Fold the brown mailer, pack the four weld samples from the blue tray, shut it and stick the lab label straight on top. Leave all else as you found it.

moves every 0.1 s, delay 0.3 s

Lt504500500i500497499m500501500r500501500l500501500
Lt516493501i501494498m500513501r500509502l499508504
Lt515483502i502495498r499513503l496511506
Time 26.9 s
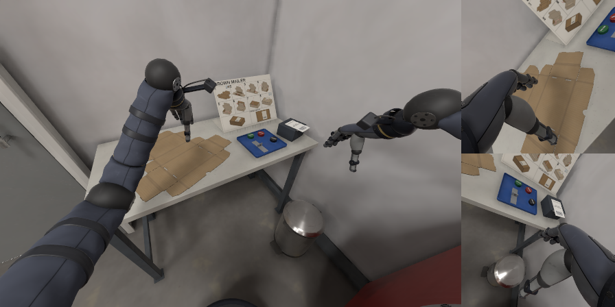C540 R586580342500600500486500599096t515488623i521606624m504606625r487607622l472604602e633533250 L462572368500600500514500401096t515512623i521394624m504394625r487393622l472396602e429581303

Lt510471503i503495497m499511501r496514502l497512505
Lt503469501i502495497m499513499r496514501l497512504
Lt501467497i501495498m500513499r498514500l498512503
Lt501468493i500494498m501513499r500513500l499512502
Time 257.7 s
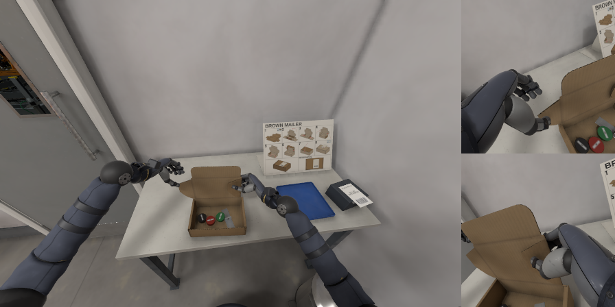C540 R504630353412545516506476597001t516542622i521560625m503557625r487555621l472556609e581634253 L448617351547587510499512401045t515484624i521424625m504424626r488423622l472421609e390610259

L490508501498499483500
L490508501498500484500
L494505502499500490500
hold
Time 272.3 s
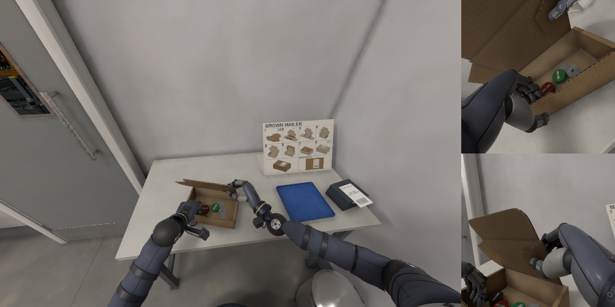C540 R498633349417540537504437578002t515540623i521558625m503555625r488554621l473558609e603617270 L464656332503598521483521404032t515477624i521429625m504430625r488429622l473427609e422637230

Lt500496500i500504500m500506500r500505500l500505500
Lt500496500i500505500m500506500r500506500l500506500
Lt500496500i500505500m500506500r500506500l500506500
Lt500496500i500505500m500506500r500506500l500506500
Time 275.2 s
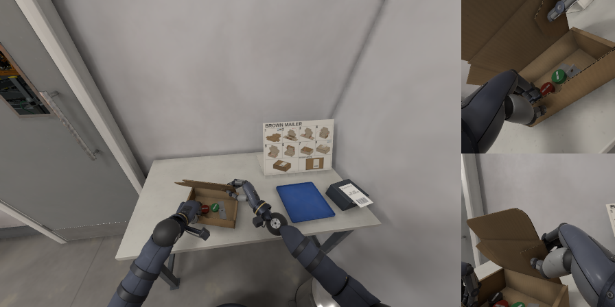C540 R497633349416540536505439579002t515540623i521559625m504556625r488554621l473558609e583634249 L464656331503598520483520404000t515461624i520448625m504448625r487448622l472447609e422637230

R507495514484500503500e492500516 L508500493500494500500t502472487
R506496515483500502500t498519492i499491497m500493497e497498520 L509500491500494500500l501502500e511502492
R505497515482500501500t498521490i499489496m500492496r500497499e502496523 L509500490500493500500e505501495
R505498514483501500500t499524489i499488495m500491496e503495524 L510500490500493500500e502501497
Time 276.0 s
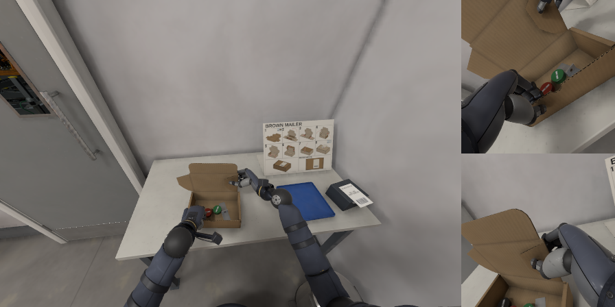C540 R501630359413547514507483598002t514540623i521558625m503556625r487555622l473558609e568637257 L471656326501598520496520402000t516460624i523448625m504448625r488448622l473447609e429638226

R502501497501500499500 L507500494500495500500e503501500
R502500490508500499500 L505500495500496500500e501500502
R502500487512500500500 L504500497e498500503
R502501489510500501500 L502500498500498500500e497500503
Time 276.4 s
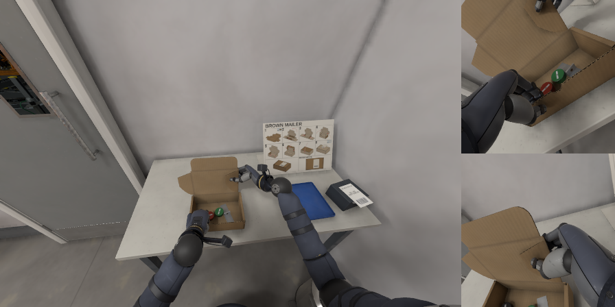C540 R501630363413550506507499600002t515541623i522558625m504556626r488556622l473558609e569635264 L474656322499598520505520402000t516461624i523448625m504449625r488449622l472447609e430638226

R500504494
R499507498502500500500
R498509499
R498511499
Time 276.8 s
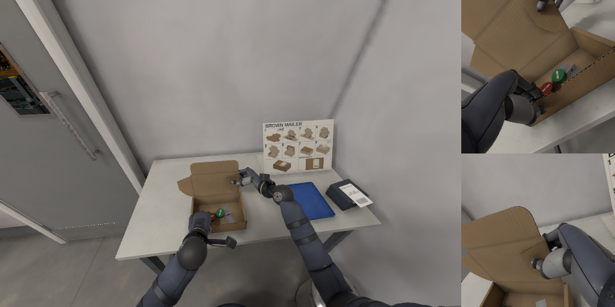C540 R502630359413549512507488599002t514541623i522558625m504557626r487556622l473558609e571636258 L476656321498598520508520402000t516461624i523449625m504449625r488449622l472447609e429638228

R498513499t499523489i498486494m501490495r501494497
R497514499
R497514499t503524488i498485494r500495498
hold
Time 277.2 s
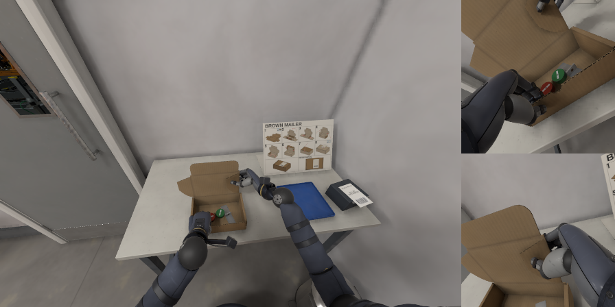C540 R502630359413547514507484598001t515541623i522559625m504557626r488556622l473558609e571636257 L476656321498598520508520402000t516461624i523449625m504449625r488449622l472447609e429638228

Ll502502499
hold
hold
hold
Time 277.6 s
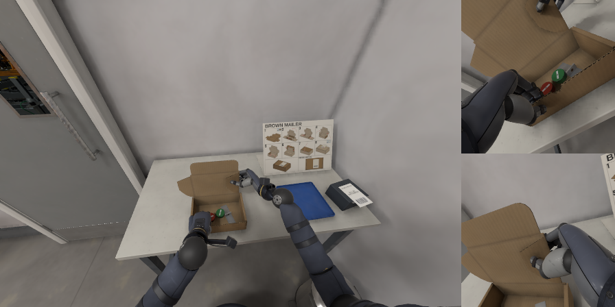C539 R502631359413547515507483598001t517543622i521560625m504557626r487556622l473558609e571636257 L476656321498598520508520402000t516461624i523449625m504449625r488449622l472447609e429638228

R497513498 Lt501485494i498507497m501505497r500503499l500501500
R496513498 L500499501t500499500i500501500m500501500r500501500l499500500
R495514498 Lt500501500i500498500m500499500r500498500l500498500
R495515498 L500499501t500502500i501497500m500497500r500497500l500498500
Lt500503499i501496499m500496499r500496500l501497500
L499496501500500499500t500507500i500492500m500490500r501493499l500492500
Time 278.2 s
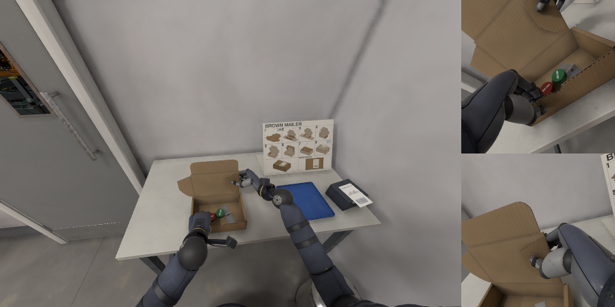C540 R502631359413547515508483598000t519544622i520560625m504558626r487556622l473558609e571636257 L476656321498598520508520402000t516462624i523448625m504448625r487448622l473446609e429638228

L496480500500500496500t500515500i499485500m500483500r500482500l499484500
L491464500500499493500t499518500i499482501m500481500r500480500l499483501
L483461502500500490500t499513500i498485501
L474467504500502486500m500493500r500493499l500491499
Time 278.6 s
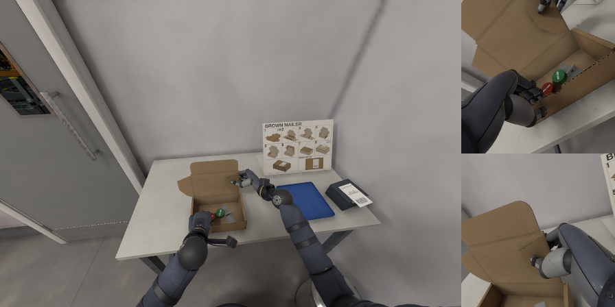C539 R502632360413547515508483598000t519544621i520561626m504558626r487556622l473558609e571636257 L476655321498598520509520403008t516466624i524443625m504443625r487443622l473442609e429638229

L466477506500502483500i499497500
L462485507500503482500r500499500l500496499e462489491
L461488508500503482500e459486490
L461488509499503482500e462484489
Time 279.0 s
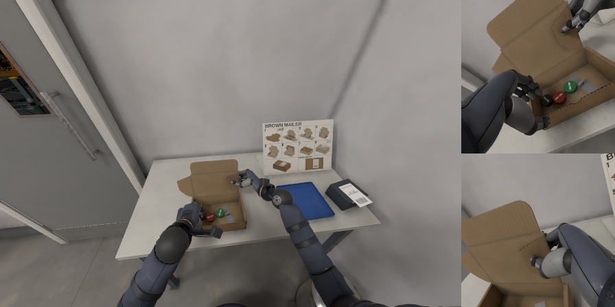C539 R502632360413547515508483598000t520544621i520561626m504558626r487556622l473558609e571636257 L470640321513597521511519403044t515483624i521424626m504424625r487424622l472425610e424637230

L462489509499503482500e467484490
L463489512499503481500
L467491521499502481500
L471492532499502482500
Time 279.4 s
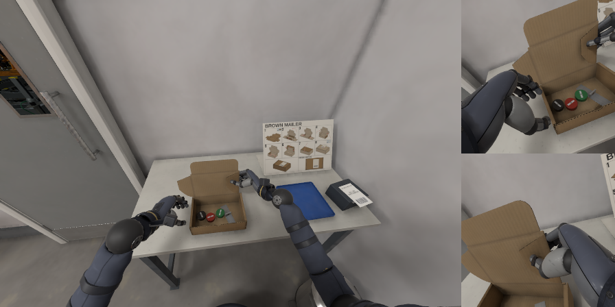C539 R502632360413547515508483598000t520544621i520561626m504558626r487556622l473558609e571636257 L454633324539590519512516402045t515484624i521424626m504423625r487423622l472421609e408632226

L474494539498502482500
L476495542497501481500
L484498541497501482500
L495502536497501483500
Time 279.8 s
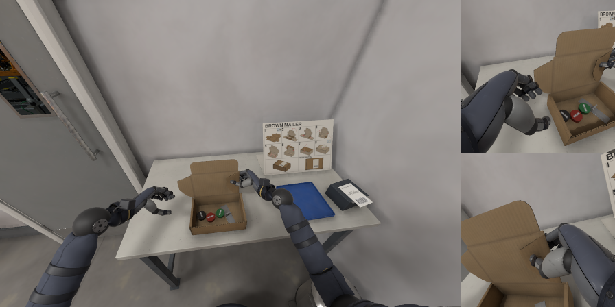C539 R502632360413547515508483598000t520544621i520561626m504558626r487556622l473558609e571636258 L441628332563576516511511401045t515484624i521424626m504423625r487423622l472421609e398626228

L516509524496500486500
L531512511496500491500
R495513497 L524508503498500496500
L509503501
